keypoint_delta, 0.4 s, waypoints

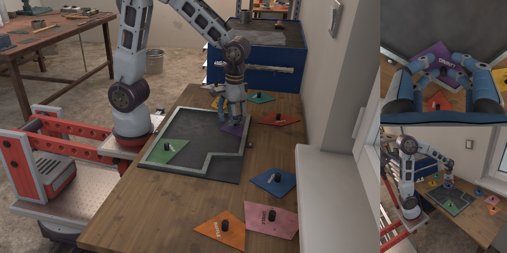R 143 520 933, 0 100 1, -43 -1 90, 32, tips 18 -24 147, 18 24 147, -18 15 145, -18 -16 145. Base. Camera 1352, 0 50 86, 100 0 0

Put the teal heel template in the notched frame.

R505474509504500491496500509t500495500i500505500m500511501r500490501 B500500500
